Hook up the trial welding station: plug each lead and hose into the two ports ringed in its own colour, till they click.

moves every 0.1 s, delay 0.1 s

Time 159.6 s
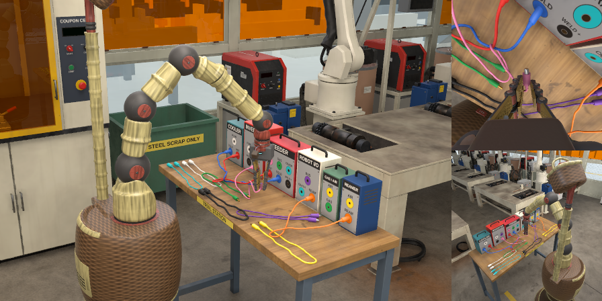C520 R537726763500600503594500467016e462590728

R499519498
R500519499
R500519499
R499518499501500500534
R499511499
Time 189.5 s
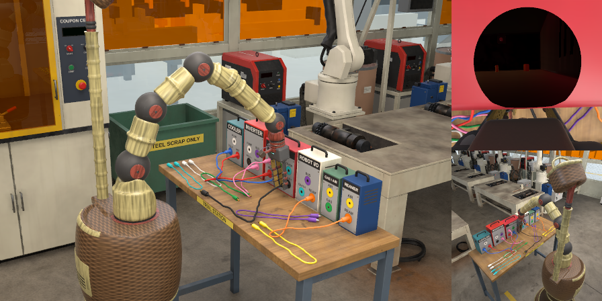C520 R559729778514599509552500415033e474597735

hold
R491477495500498500500
R482457491500496500500
R475450491501490499500
R470464494501484500500
R471476497500480501500
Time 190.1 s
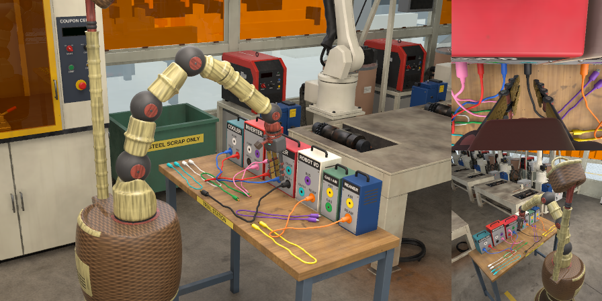C520 R554717776514598510558500419033e464590731

R473484499500479501500
R473488499500479501500
R472491499500479501500
R471494498500480501500
R471497498500480501500
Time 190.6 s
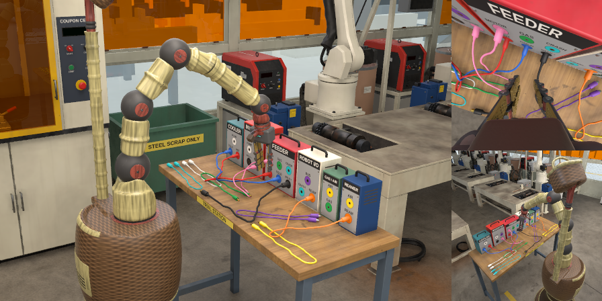C520 R540708775509598515583501444033e453584726

R471500498500480501500
R471502499500480501500
R471503498501480501500
R470505498501480501500
R471505498500480501500
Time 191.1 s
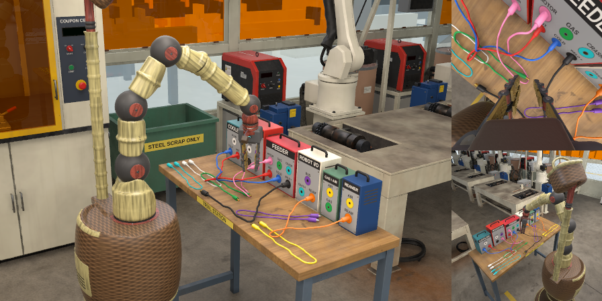C520 R525709775502598517597502477033e446581723

R470506498500479501500
R470505498500479501500
R470505498500480501500
R470504498500480501500
R470504498500480501500
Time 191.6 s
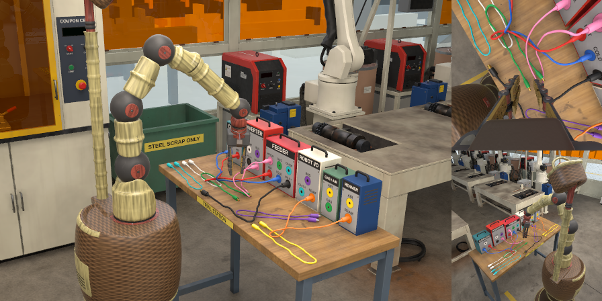C520 R510712775495598517599503513033e440580721

R471503498500480501500
R471502498500480501500
R470501498500480501500
R470499498500480501500
R472498498500482501500
